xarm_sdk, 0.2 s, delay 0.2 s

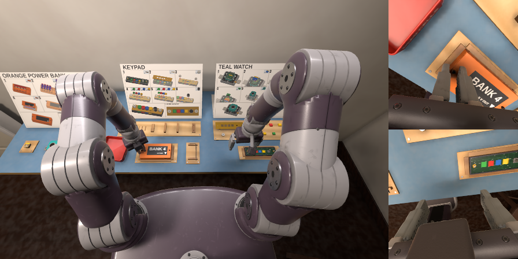R 339 -233 143, 0 0 -100, 0 -100 0, 94. L 395 237 48, 0 0 -100, 45 -89 0, 16. Base. Camera 12 -4 800, 54 -3 -84, -6 -100 0
right.set_servo_cartesian([339.3, -233.2, 143.2, 179.9, -0.3, 0.0])
right.set_gripper_position(850)
left.set_servo_cartesian([394.6, 236.7, 47.9, 180.0, -0.2, 26.7])
left.set_gripper_position(141)
base.move(0.0, 0.0, 0.0)

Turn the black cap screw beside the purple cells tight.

right.set_servo_cartesian([339.3, -233.2, 143.1, 179.9, -0.2, 0.0])
left.set_servo_cartesian([395.5, 236.0, 47.2, 180.0, -0.2, 38.7])
base.move(0.1, -0.2, 0.0)
